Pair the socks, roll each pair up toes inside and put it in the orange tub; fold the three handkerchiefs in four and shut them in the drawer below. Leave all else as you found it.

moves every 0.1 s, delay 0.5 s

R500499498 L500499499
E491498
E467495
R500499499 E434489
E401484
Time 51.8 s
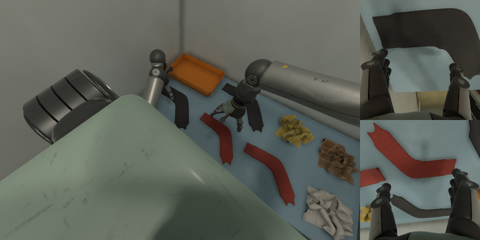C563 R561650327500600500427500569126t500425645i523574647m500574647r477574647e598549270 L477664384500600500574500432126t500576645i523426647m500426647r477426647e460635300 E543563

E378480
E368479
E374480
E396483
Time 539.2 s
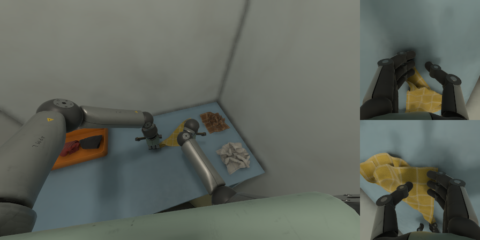C552 R515692360497597524505524403030t500475645i523523647m500523647r477523647e543636266 L460694357493597523490476597020t500520645i523482647m500482647r477482647e418574311 E493552

R501503499500501501500e502502498
R502503499e499501498
R502503499
Lr500498500
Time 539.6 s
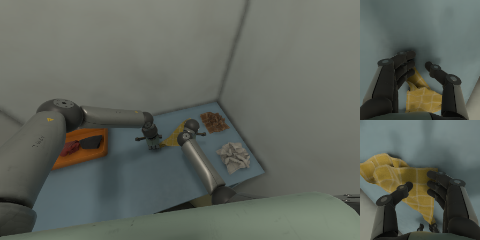C552 R515692360497597524505524403030t500475645i523523647m500523647r477523647e543636266 L460694356493597523490476597020t500520645i523482647m500482647r477482647e418574311 E493552

Lr500499500
R500499499
hold
hold
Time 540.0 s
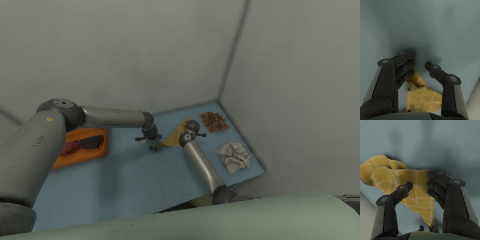C552 R516694360497597524504524403030t500475645i523523647m500523647r477523647e543637265 L460694357493597523490476597020t500520645i523482647m500482647r477482647e418574311 E493552

hold
R500500499 L500500499
L500501499
R501501499
Lr500499501
hold
R500500497
R501501494 L501500499
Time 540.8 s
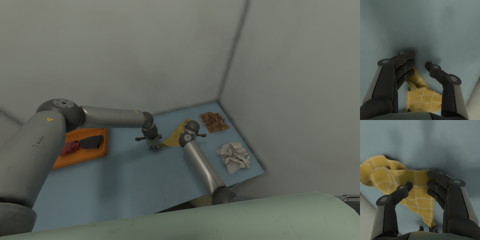C552 R516694360497597524504524403030t500475645i523523647m500523647r477523647e543637264 L460694357493597523490476597020t500520645i523482647m500482647r477482646e418574311 E493552

R502501490
R502501487 L501500498r500498501
R503501485m500501500 L502500498
R504502484 L502501498r500497502
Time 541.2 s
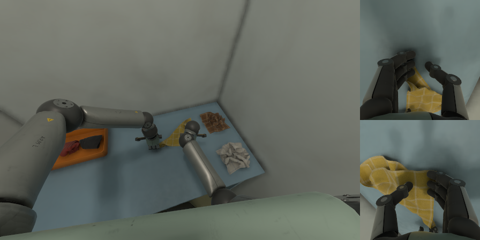C552 R516695360497597524504524403030t500475645i523523647m500523647r477523647e542637264 L460695357493597523490476597020t500520645i523482647m500482647r477483646e418574311 E493552

R503503484i500503501m500502500 Lr500496502
R503503483r500501500 L502500498
R503503483i500505501m500503501 Lr500494502
R504504483m500504501 L502501498
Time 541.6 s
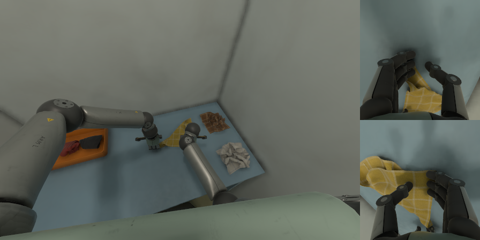C552 R516695356497597524504524403029t500475645i523521646m500522646r477523647e544638261 L460695356493597523490476597020t500520645i523482647m500482647r477483646e418574311 E493552

R504504483500500499500i500507502r500503501 L502501497r500494502
R504504483m500506502 Lr500493502
R504504482i500508502r500505501 L501501498
R504505482i500509503m500507503r500505502 L501500498r500492502
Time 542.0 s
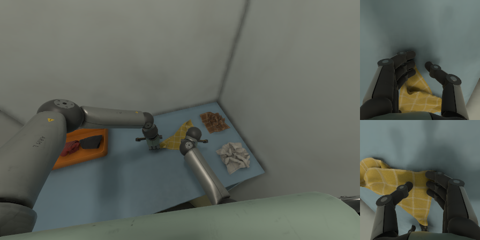C552 R517696351496597524504525403028t500475645i523520646m500521646r477521646e546639256 L461695356493597523490476596020t500520645i523482647m500482646r477484646e418574311 E493552

R503505482i500510503r500506502 L502501498
R503505482m500508503 L501501498r500492502
R504505483i500511503m500509503r500506502 L501501498r500492502
R504505485m500510502r500507502 L501501498
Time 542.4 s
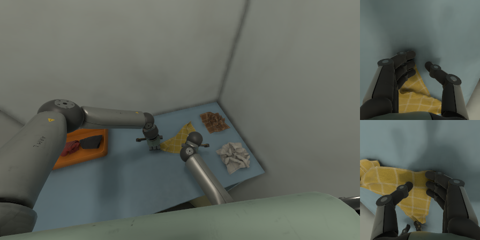C552 R518696344497597525504525403027t500475645i523520645m500520645r477520646e550640252 L461695356493597523490476596020t500520645i523482647m500482646r477484646e418575311 E493552

R503505488i500511503
R502505490i500512503m500511502r500507502 Lr500492502
Lr500492503
Ri500512503m500510503r500507502
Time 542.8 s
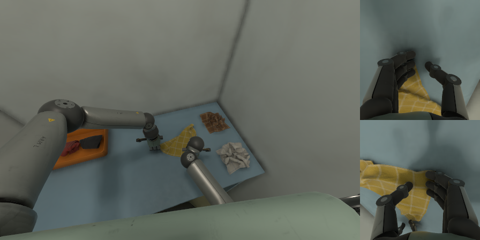C552 R519696338497597525504525403027t500475645i523520646m500520646r477521646e553641247 L462695355493597523490476597020t500520645i523482647m500482646r477483646e418575311 E493552

Ri500512503m500510503r500507502 Lr500492503
R501505496i500512503
Ri500512503r500507501 L501501499r500491503
Ri500512503r500507501
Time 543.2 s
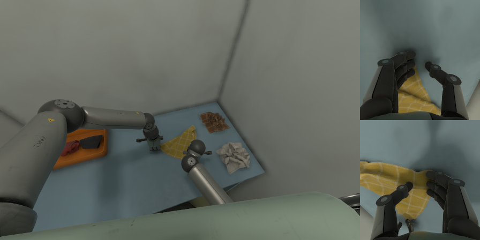C552 R520695333497597525505525403029t500475645i523521646m500521646r477522646e556641245 L462695355493597523490476596020t500520645i523482647m500482646r477483646e418575311 E493552

Ri500512503m500510502 L500501499
hold
Ri500512503
hold
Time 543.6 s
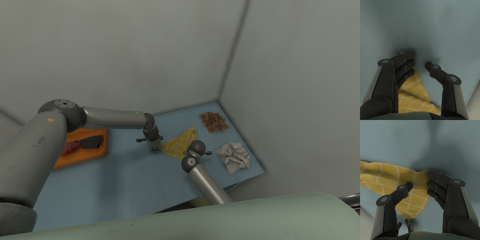C552 R520695333497597525504525403030t500475645i523522646m500523646r477523647e557641245 L462695355493597523490476596020t500520645i523482647m500482646r477482646e418575311 E493552

hold
Rr500504501
hold
R501506497
hold
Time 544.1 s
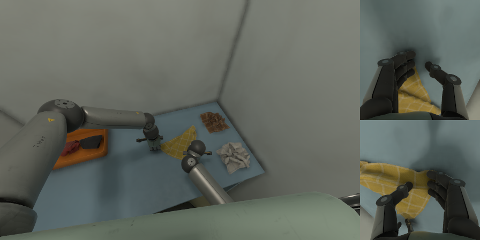C552 R520695333497597525504525403030t500475645i523523647m500523647r477524647e557641245 L462694355493597523490476596020t500520645i523482647m500482646r477482647e418575311 E493552

Rt500498500i500515502m500511502r500505501 L500501499t500502500i500498500m500498500r500490502
R501505498499500500500t500495500i500519502m500515502r500509501 L500498499t500505500i500495500m500495500r500486501
R501503500497501500500t500498500i500516502m500512502r500506501 L501494499t500502500i500499500m500499500r500489502
R501503502496503500500t500496500i500519501m500515501r500509501 L502492499t500504500i500496500m500496500r500488501
R501502503496504500500t500494500i500521500m500517500r500511500 L503491499500501501500t500506500i500494500m500494500r500494499
R501502502497503501500t500491500i500523500m500520500r500514500 L505493498499507501500t500509500i500491500m500491500r500497498
R501502501498502501500t500489500i500524499m500521499r500516499 L506496498498512500500t500511500i500489500m500489500r500497499
R501503499t500491500i500520499m500517499 L506498498497515500500t500512500i500488500m500488500r500495499
R501503499500501500500i500515499r500504499 L507500498497515501500t500511500i500490500m500490500r500494500
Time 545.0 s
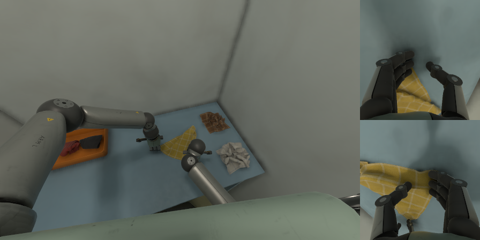C552 R520695333498597523504523403037t500472645i523527647m500527647r477528647e558641248 L462693355493597523490476597026t500523645i523479647m500479647r477473648e418574312 E493552

R501504499500502500500t500501500m500509499r500502500 L508500498497515501500i500493500m500493500r500495500
Rt500506500i500497501m500497501r500497500 L509499499497515501500
R500503498500501501500t500511499i500492501m500492501r500494500 L510499500497515500500e503503500
R500503499500502501500t500512498i500489501m500490501r500492500 L510500499497516500500e504506500
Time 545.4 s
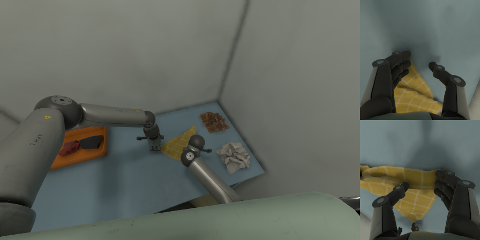C552 R520694335498598518500518402059t500465645i523543646m500542647r477541647e560640255 L464691354494597522499478597041t500530645i523471647m500471647r477467647e418571312 E493552

Rt500510498m500491500 L510500498496515501500
R500502501501501500500t500506499i500492500m500493500r500495500 L511500499497515501500e510503502
R501502501501501500500t500502500m500495500 L510500500497515500500e505506500
R501501501501502500500t500487502i500496501r500499500 L509500499497515500500e507504501
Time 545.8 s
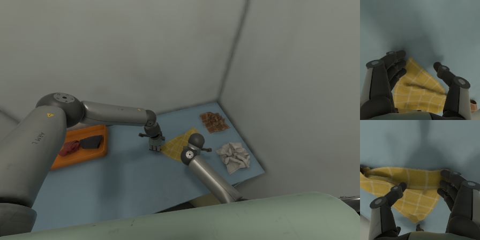C552 R521694336499599516498516401070t500462645i523550646m500550646r477547646e560640257 L467691354498598519522482596060t500540645i523462647m500462647r477462647e421570313 E493552

Rt500485502i500499501m500499501r500501500 L509499500497515501500
R501501500501501501500 L509499500497515501500
R501501500500501501500i500500501r500502500 L509499499497515500500
R501501500500501500500m500501501 L507500499497515500500
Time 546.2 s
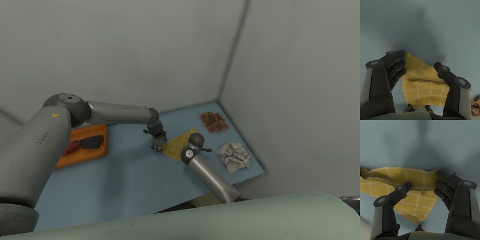C552 R521695336499599514496514401049t500474643i523541646m500540646r477539646e560640258 L472691354501599514544487589061t500540645i523461647m500461647r477461647e423571314 E493552

R501501501498502500500i500501502 L506501500497514501500
R501502501496503501500 L505502500497513502500
R501503501493503501500i500501501 L504505500497511503500
R502504501491503501500i500502501 L503508500497508503500
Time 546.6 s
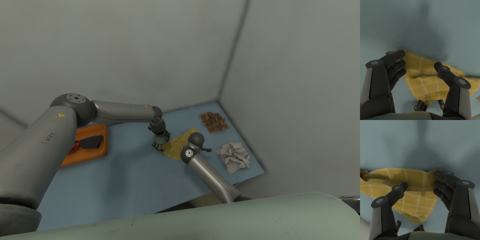C552 R521695336499599514494514401058t500462645i523538646m500538646r477538646e560640258 L476691353502600508564492577061t500540645i523461647m500461647r477461647e428572314 E493552

R501505501492502501500 L502508499498505503500
R501504500494502501500 L501506499499503502500
R501503499497501501500i500503500 L500502499500502501500e505507499
Rm500500499 L500500499
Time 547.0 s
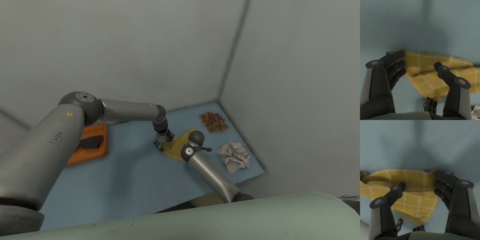C552 R521695336499600510491509401062t500460645i523538647m500539647r477539646e560639261 L479692353502600503579496561061t500540645i523461647m500461647r477461647e433571315 E493552

Rt500499500
hold
hold
R501502498 L500500499
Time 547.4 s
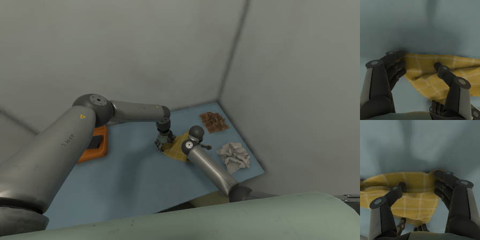C552 R521696337498600497487497401062t500460645i523538647m500539647r477539646e559638267 L479695353498600499584502554061t500540645i523461647m500461647r477461647e440573315 E493552

R501501498 L500501499
L499502499
hold
R500501499i500500499 L499502499
hold
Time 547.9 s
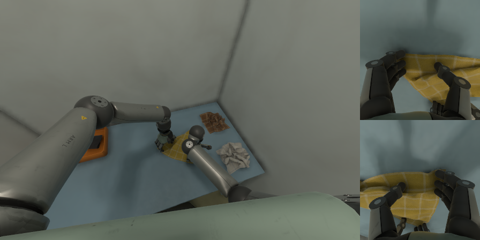C552 R522697337497600497487497401062t500459645i523540647m500539646r477539646e558638267 L480695354498600499585502553061t500540645i523461647m500461647r477461647e440574315 E493552

L499501499
Ri500499500
hold
hold
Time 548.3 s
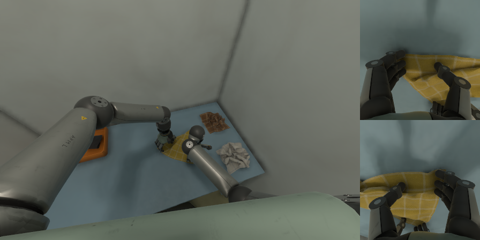C552 R522697337497600497487497401062t500459645i523540647m500539646r477539646e559638267 L480696354498600500585502553061t500540645i523461647m500461647r477461647e440575315 E493552

Lt500501501r500499500
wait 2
R500502499
R500502499500500500500 L500502499500500500500
Lt500501500
R500501499500500500500
Rt500503500i500498500m500498500r500497500 Lt500498500i500502500m500502500r500503500
Rt500505500r500498500 L499501499500500500500t500496500
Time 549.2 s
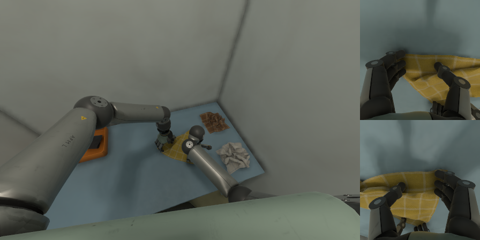C552 R522697337497600497487497401062t500459645i523539646m500539646r477539646e558638267 L479696354499600500585501553061t500540645i523461647m500461647r477461647e440575315 E493552

Rt500510499i500495500m500495500r500495500 Lt500491499i500505500m500505500r500505500
Rt500514498i500493500m500493500r500494500 Lt500487498i500507499m500507499r500507499
Rt500513498i500492500m500493500r500493500 L500502499t500487497i500507499m500508499r500507499
Ri500492500m500493500r500494500 Lt500491498i500507499m500507499r500507499
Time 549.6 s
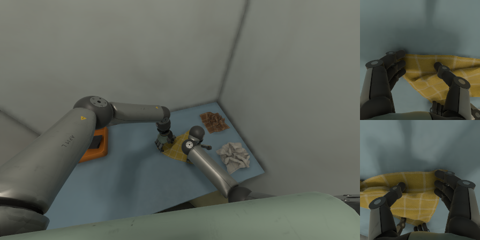C552 R522697337497600498487498401062t500459645i523539646m500539646r477539646e558638267 L480696354499600500585501553061t500540645i523461647m500461647r477460647e439575315 E493552

R501501499t500504500r500495500 Lt500496500m500505500r500505500
Rm500496500 Lt500500501
Rt500500501 Lm500502501
Rt500497501i500500501m500500501r500501500 Lt500503501i500499501m500500501r500500501
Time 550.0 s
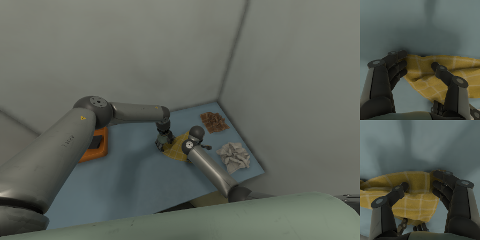C552 R522697337497600498487498401048t500468644i523535646m500534646r477534646e558638267 L479696354499600500585501553048t500532644i523466646m500466646r477465646e439575315 E493552

Rt500494501i500502501m500503500r500503500 Lt500506501i500497501m500498501r500498501
Rt500493501i500503501 Lt500507501i500496501m500497501r500497501
R500502500t500493501i500503501m500504500 Lt500507501m500497501
Rt500493501i500504501 Lt500506501i500497500m500497501r500497501
R500501499t500494501m500501500r500501500 Lt500505501i500497500m500497501
Rt500494501i500504501 Lt500505501i500499500m500496501r500497501
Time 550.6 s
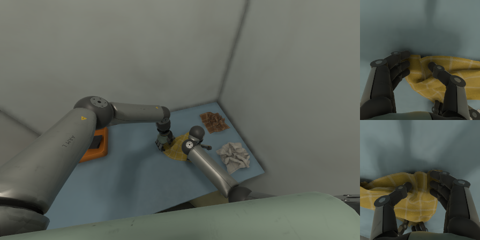C552 R522697337497600497487497401038t500474643i523529646m500529646r477529646e559638267 L479696354499600500585501553038t500526644i523472646m500471646r477471646e440575315 E493552

Rt500499500i500501500 Lt500499500i500501500m500500501r500500501
Rt500505500i500498500m500498500r500497500 Lt500494499i500504500m500503500r500503500
Rt500510498i500495499m500495499r500495499 Lt500489498i500506499m500505499r500505499
Rt500513497i500494499m500494499r500494499 Lt500487497i500507499m500506499r500506499
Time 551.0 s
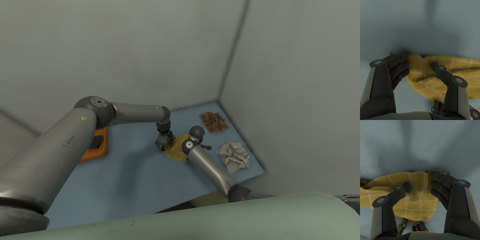C552 R521697337497600498487497401045t500469644i523530646m500532646r477532646e558638267 L479696354499600500585501553045t500532645i523469647m500469646r477469646e439575315 E493552

Rt500512497i500494499m500494499r500494499 Lt500489498i500506499m500507499r500507499
Rt500509499i500494500m500495500r500495500 Li500505499
Rt500505500m500496500r500496500 Lt500497500i500503500m500504500
Rt500501501 Lt500500501
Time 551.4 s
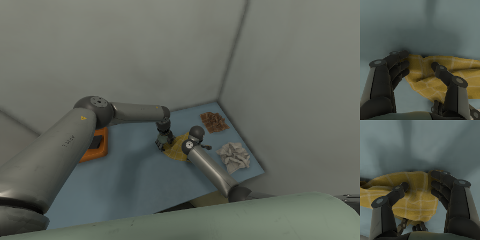C552 R521697337497600498487498401049t500466645i523531646m500532646r477532646e558638267 L479696354499600500585501553046t500533645i523468647m500469647r477469647e439575315 E493552

R501501500i500498501 Lt500502502
Rt500498502m500499501 Lm500501501r500501501
Rt500497502m500500501r500500501 Lt500503501
Ri500500501 L500502499i500500501
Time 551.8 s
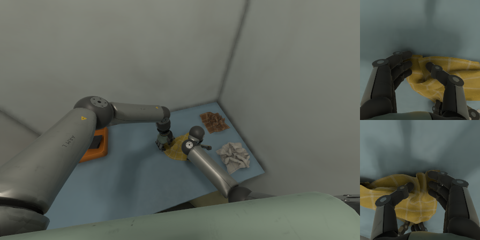C552 R522697337497600498487497401028t500479642i523524645m500525645r477525646e558638267 L479696354499600500585501553027t500521643i523476645m500476645r477476645e440575315 E493552

Rt500497501
Rt500496501i500502501m500501500r500501500 L501502499t500504501i500499501m500499501r500499501
Rt500494501i500503501m500502500r500502500 Lt500505501i500498500m500497500r500497500
Ri500504501r500503500 Lt500505501m500496500
Rt500494501i500504501m500502500 Lt500505501i500498500r500497500
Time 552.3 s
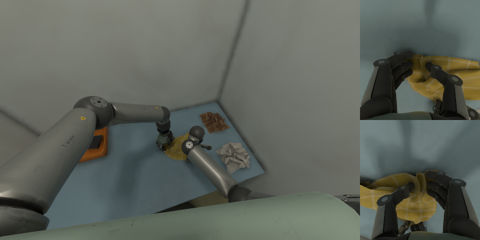C552 R522697337497600498487497401027t500479643i523522645m500523646r477523646e558638267 L479696354499600500585501553025t500521644i523477646m500477646r477477646e439575315 E493552

R500501499t500494501i500504501 L500501498t500506501i500498500m500497501r500497501
Rt500498501i500502501 Lt500502501i500499500m500499501r500499501
Rt500503500i500499500m500498500r500497500 Lt500497500i500502500m500501500r500501500
R501501499t500508498i500497499m500496499r500495499 Lt500491498i500505499m500504499r500504499
Rt500512497i500495499m500494499r500493499 Lt500488497i500507499m500506499r500506499
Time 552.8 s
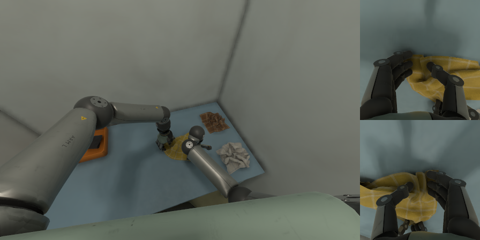C552 R522697337497600498487498401030t500477644i523523646m500525646r477525646e558638267 L479696354499600500585501553029t500524644i523476646m500476646r477476646e439575315 E493552

Ri500495499m500495499
Rt500508498i500495500m500496499r500496499 L500502499t500492498i500505499m500505499r500505499
Ri500496500m500496500r500496499 Li500504499m500504500r500504500
R500501500t500501501r500498500 Lt500499500i500502500m500502500r500502500
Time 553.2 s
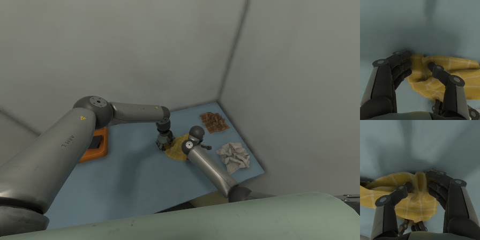C552 R521697337497600498487498401033t500475644i523524646m500525646r477526647e558638267 L479696354499600500585501553033t500525644i523475646m500475646r477475646e439575315 E493552

Rt500498502i500499501m500499501 Lt500501502m500501501r500501501
Rt500497502i500501501 Lt500503502i500499501m500500501r500500501
Lt500502502i500500501
R500502499t500498501i500501501r500500501
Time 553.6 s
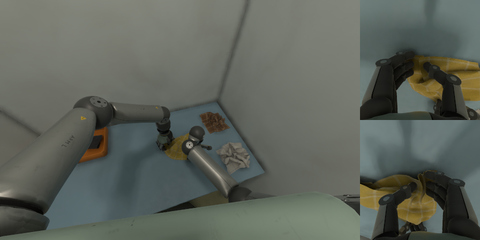C552 R522697337497600498487497401017t500485642i523519645m500520645r477519646e558638266 L479696354499600500585501553017t500515642i523481645m500480645r477480645e439575315 E493552

Rt500501500i500499501m500499500r500499500 Lt500498500i500502500m500502500r500502500
R500501499t500504499i500497501m500497500r500497500 Lt500493498i500504499m500504500r500504500
Rt500507498i500496500m500496500r500496499 Lt500492497i500505499m500505499r500505499
Rr500496499 Li500505499
Rt500506498i500497500m500496499r500496499 Lt500495498i500504499m500504499r500504499
Ri500497500r500496499 Lm500503500r500503500
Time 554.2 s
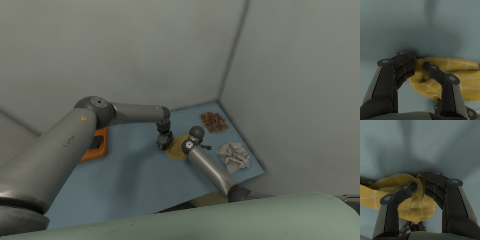C552 R522697337497600498487497401015t500485643i523516645m500518645r477518646e558638267 L479696354499600500585501553015t500515643i523483646m500482645r477482646e440575315 E493552

Rt500503499m500496499
Rt500503500i500498500 L500501499t500498500i500502500m500502500
Rr500498500 Lr500501500
Ri500499500m500498500 Lt500497499i500502500m500502500r500501500
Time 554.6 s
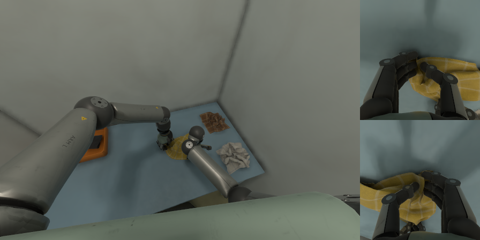C552 R522697337498600498487497401006t500490642i523512645m500514645r477514645e558638267 L479696354499600500585501553004t500508641i523487645m500487644r477487645e440575315 E493552

R501501500t500503499i500498500m500497500r500498500 Lt500497499m500503500r500502500
Rr500498500 L500502499
Rm500496500 Lt500497499i500501500
Rt500503499r500498500
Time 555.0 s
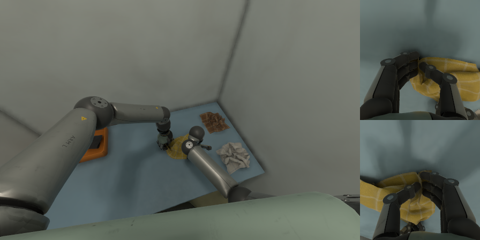C552 R522697337497600498487497401001t500493641i523509644m500512645r477511644e558638267 L479696354499600500585501553001t500507641i523490644m500488644r477489644e440575315 E493552

Ri500498500 L500501499i500501500
Rt500504499 Lt500496499m500504500r500501500
Rm500496499 L500502499
Rm500495499r500499500 Li500501500
Ri500498500 Lr500501500
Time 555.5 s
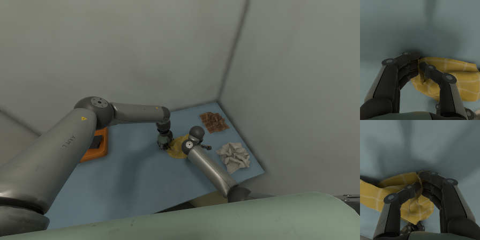C552 R522697337497600498487497401000t500494641i523508644m500512645r477508645e558638267 L479696354499600500585501553001t500507641i523492644m500488645r477491644e440575315 E493552

Rt500504498r500498499
L500501499t500496498i500501500r500501500
Rt500505498 Lm500505499
Rr500499500 Lt500495498r500501500
hold
Lr500501500
R501501500m500494499 L500501499500499500500
R501499502501499499500 L499499499500496499500
R502497504 L498497498501492499500i500501500r500501500
R502495506502498500500i500498499r500499500 L497494498501489499500
R502492506503497500500 L496490498501487499500
R502491506503496500500 L496489498501486499500
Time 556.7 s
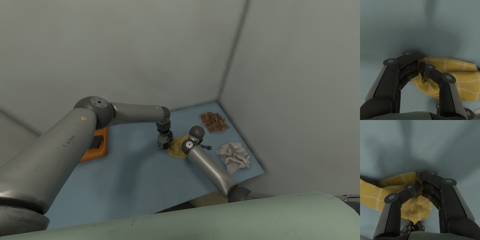C552 R522697337497600498487497401000t500494642i523507645m500512645r477507645e558638267 L479696354499600500585501553000t500506642i523493644m500488645r477492645e439575315 E493552

R502490508503496499500t500506498 L496489498502485498500t500495498m500506498
R502490508503497499500 L497489498502485498500
R503490508503497500500m500493498r500499500 L497489499501484499500
R503490509503497500500i500498500 L497489498501484499500r500501499
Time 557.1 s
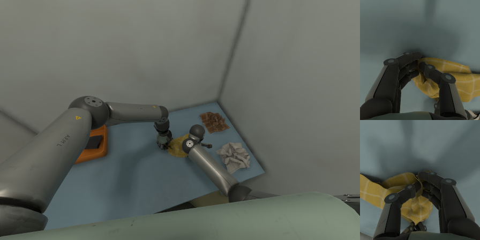C552 R522696339498600500490499401000t500494642i523506645m500512646r477506645e559638267 L478694353500600501577499564000t500506642i523494644m500488646r477493645e436575314 E493552

R502490509503497500500 L497489497502485498500
R502490508504496500500t500506497r500499499 L497488498504485498500m500507498r500501500
R503490508505497500500 L497488498505486499500
R503490509505497500500 L497488497505486499500
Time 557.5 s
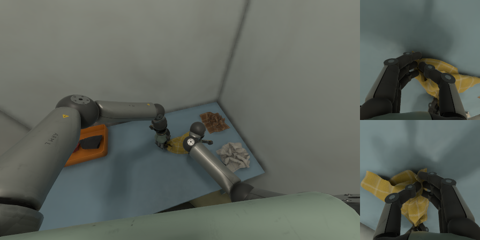C552 R523692343499600504495504400000t500494642i523506644m500512646r477506645e561637269 L477690353502600504560496580000t500505642i523494644m500488646r477493645e429573314 E493552

R503490510505497500500r500499500 L497488497505485499500i500501500r500501500
R503490510505497500500 L497488498505485499500t500495498
R503490509505497500500 L498487498506485499500
R503489508505497500500 L498486497505486500500
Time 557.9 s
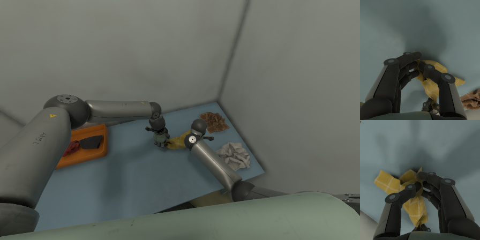C552 R524688347498600509500509400000t500494643i523505645m500512647r477505644e562637271 L476685352503600508540491591000t500505642i523494644m500488646r477493644e423572313 E493552

R503488507505497500500 L498486497505486500500
R503487505505497500500 L499485497505485499500r500501500
R501486503506497500500 L499485497506487499500
R500485500507498501500i500499500 L499483497508490500500
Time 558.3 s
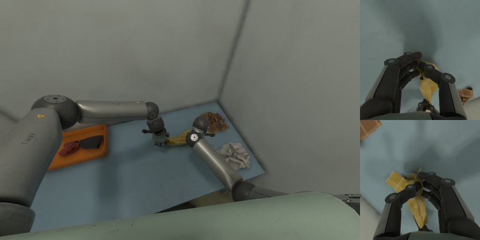C552 R526684352498599516505516401000t500494643i523504645m500512647r477505644e562637271 L475680352502599517518483597000t500505642i523495644m500488646r477493645e417571311 E493552

R500482498509499501500 L499481496510493500500m500508498
R500478496512500501500 L500478495512497501500e497489501
R500476495513500501500m500492498 L500476495513499502500
R500474494514500502500 L500475495513500502500i500501500r500502499
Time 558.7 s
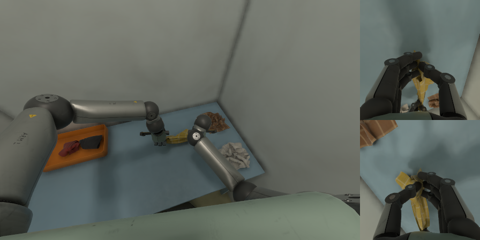C552 R527679355497597522509523403000t500494643i523504645m500512647r477505644e563637270 L474675351499597524499476597000t500505642i523495644m500487646r477494645e414570310 E493552

R500475494513500502500t500507497 L500476495513500502500t500494497
R500475493513500502500m500492497 L500476494513500502500
R500476493513500501500 L501477493512500502500e511489505
R501476492512501501500i500499500e509501487 L501477492512500502500e517482507
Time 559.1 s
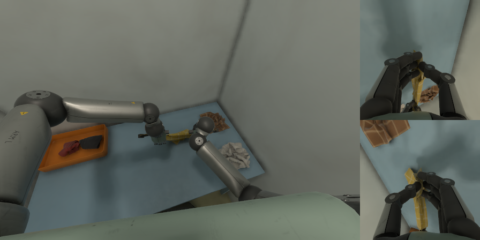C552 R527670355495592538510538408000t500494643i523504645m500512647r477505644e568637267 L474665350495592540489460591000t500505642i523495644m500488647r477494645e412566310 E493552

R501477492511501501500e509501488 L502478492511500501500e524478509
R501481493510500501500r500498500e501503482 L502481493510500501500e528477508
R501484494508500501500e493504479 L502485494508500501500e528481507
R500487494506500501500i500499499e491503481 L501489494506499501500e524487505
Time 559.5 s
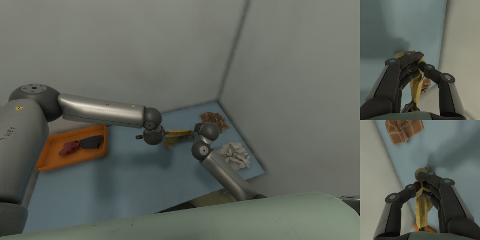C552 R527659353492583555509556418000t500494643i523504645m500512647r477505644e572639260 L473654349493582557490443581000t500506642i523496644m500488647r477494645e413562311 E493552

R499492496504500500500m500491497e493502487 L500492496504499501500e516492503
R499496498 Le507496500
R500498499501500500500i500499500
hold
